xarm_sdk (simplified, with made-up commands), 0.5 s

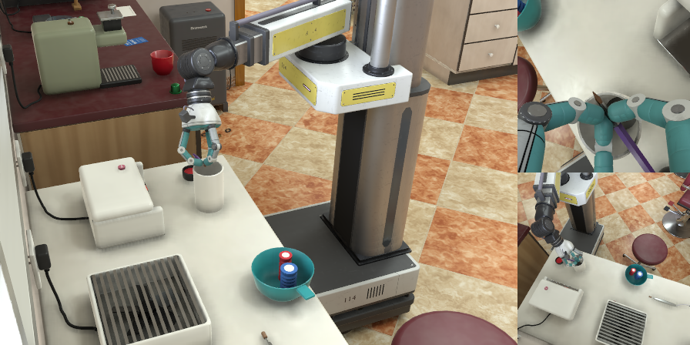R 523 339 126, 9 54 -83, 37 -80 -48, 3, tips 0 -9 133, 13 6 132, -6 3 132. Camera 883 1576 929, -32 -78 -54, -93 37 1
arm.set_servo_cartesian([522.9, 339.2, 126.0, -150.3, -16.1, 16.0])
arm.set_gripper_position(20)
arm.move_thumb(0.0, -8.5, 133.0)
arm.move_index(12.6, 6.1, 132.3)
arm.move_middle(-5.7, 3.1, 132.3)

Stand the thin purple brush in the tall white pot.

arm.set_servo_cartesian([522.9, 339.5, 126.1, -150.2, -16.1, 15.9])
arm.set_gripper_position(107)
arm.move_thumb(0.0, -16.7, 132.9)
arm.move_index(14.7, 8.2, 132.3)
arm.move_middle(-14.6, 8.6, 132.3)
